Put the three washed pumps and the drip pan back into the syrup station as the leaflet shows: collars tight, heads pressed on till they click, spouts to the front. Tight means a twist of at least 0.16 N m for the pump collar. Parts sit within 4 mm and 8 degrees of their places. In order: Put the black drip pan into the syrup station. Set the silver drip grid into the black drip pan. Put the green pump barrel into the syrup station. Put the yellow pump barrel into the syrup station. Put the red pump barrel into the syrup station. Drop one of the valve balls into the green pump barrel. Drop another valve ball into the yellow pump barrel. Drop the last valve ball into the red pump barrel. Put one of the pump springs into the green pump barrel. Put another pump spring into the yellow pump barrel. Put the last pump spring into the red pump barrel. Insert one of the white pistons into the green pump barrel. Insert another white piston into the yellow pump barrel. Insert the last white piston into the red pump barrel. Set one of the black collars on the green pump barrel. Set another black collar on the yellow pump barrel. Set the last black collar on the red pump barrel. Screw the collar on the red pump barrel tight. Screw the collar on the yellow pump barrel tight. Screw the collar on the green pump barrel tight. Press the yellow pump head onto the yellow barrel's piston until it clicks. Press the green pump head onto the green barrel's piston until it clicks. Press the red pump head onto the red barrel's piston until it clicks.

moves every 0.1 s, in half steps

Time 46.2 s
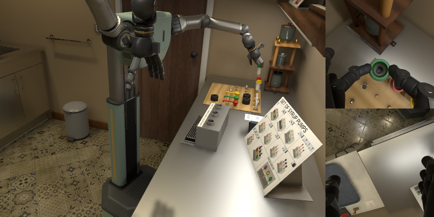C526 R485580455500600501558500582126t500425645i523574647m500574647r477574647e429501506 L682637720559579519530500405025t500522644i523422645m500480645r477420645e569566725

L455420468500522500500
L445422453500524500500
L439428440500526500500
L436440432500526500500
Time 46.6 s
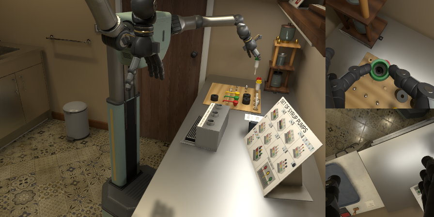C526 R484580455500600501558500582126t500425645i523574647m500574647r477574647e429501506 L670621709561579508512500401024t500522644i523422645m500480645r477420645e560570733

L437450426500526500500
L437454420500526500500e487514506
L436460418498526502500e491510505
L436466418498526502500e493496505
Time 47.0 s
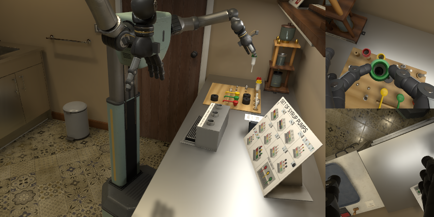C526 R485580455499600501558500582126t500425645i523574647m500574647r477574647e429502506 L657612692562578496493500400024t500522644i523422645m500480645r477420645e555572735

L436470416498526502500e493484507
L434472412500528502500e499476504
L436474412500528502500e502474502
L438476412498526500500e506478499
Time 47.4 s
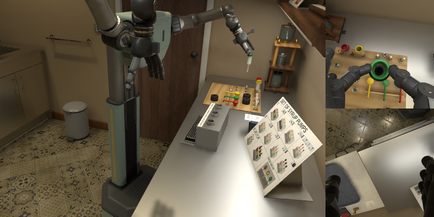C526 R485580455500600501558500582126t500425645i523574647m500574647r477574647e429501506 L644606673560579484473500404024t500522644i523422645m500480645r477420645e554568736

L438478412498526500500e514484496
L436480412498528502500
L438482416500526502500
L438482414500526500500
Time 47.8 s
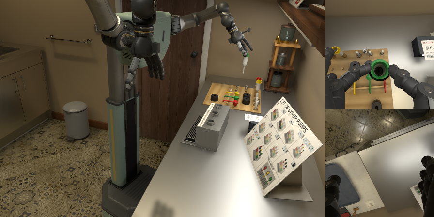C526 R485580455500600501558500582126t500425645i523574647m500574647r477574647e429501506 L630602653555579473455500411024t500522644i523422645m500480645r477420645e557565734

L438484414498526500500
L438484414498526502500
L436486414500526502500
L436488412500528500500
